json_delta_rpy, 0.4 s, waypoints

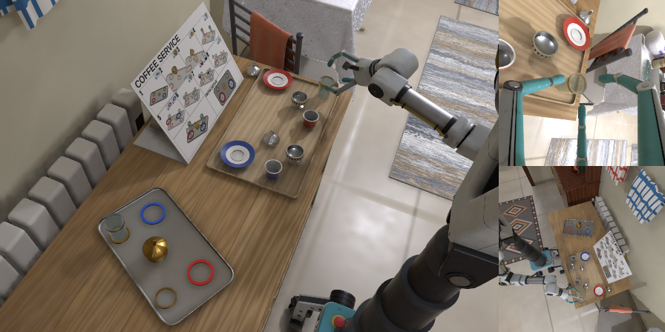R 358 -637 111, 58 -43 -69, -24 -90 36, 69, tips 0 -41 199, 35 20 200, -35 21 200. Base. Camera 263 473 1049, 18 -57 -80, -93 -37 5

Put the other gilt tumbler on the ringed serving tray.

{"arm": {"position": {"x": 27.9, "y": -21.5, "z": -33.7}, "rotation": {"roll": 0.0, "pitch": 0.1, "yaw": 0.0}, "grip": 0.40, "thumb": {"thumb_x": 0.0, "thumb_y": 0.2, "thumb_z": -0.1}, "index": {"index_x": -0.6, "index_y": -0.6, "index_z": 0.1}, "middle": {"middle_x": -0.2, "middle_y": 0.2, "middle_z": 0.0}}, "base": {"forward": -0.1, "left": 0.1, "turn_left": 0.0}}
